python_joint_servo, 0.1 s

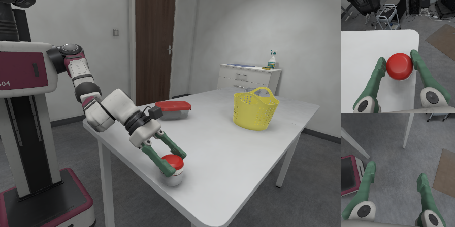R joints 32 30 84 68 -91 139, 550 -241 697, 26 63 -74, 85 -50 -13, 100. L joints 67 2 32 -26 -52 47, 752 208 807, 77 29 -57, 35 -94 0, 59. Torso joints 555. Camera 1004 -80 1082, -65 67 -36, 70 71 7
right.servo_j([0.565, 0.530, 1.459, 1.181, -1.588, 2.422])
right.gripper.move(0.100)
left.servo_j([1.162, 0.031, 0.559, -0.462, -0.913, 0.825])
left.gripper.move(0.059)
torso.move(0.555)

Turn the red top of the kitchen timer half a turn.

right.servo_j([0.565, 0.529, 1.458, 1.180, -1.588, 2.422])
left.servo_j([1.163, 0.032, 0.554, -0.463, -0.910, 0.827])
left.gripper.move(0.050)
